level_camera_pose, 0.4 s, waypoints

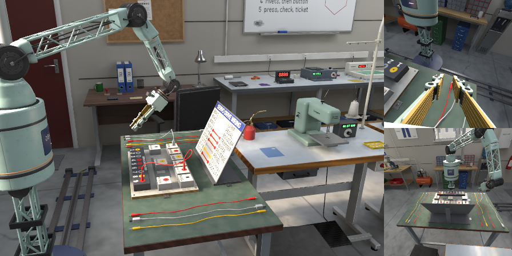R -350 642 1850, -66 71 -25, -40 -5 91, 31. Base. Camera 1556, 0 34 94, 100 0 0
R413661713434571475460495591031 B500500500

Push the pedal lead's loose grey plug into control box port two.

R403675724415550485483500598031
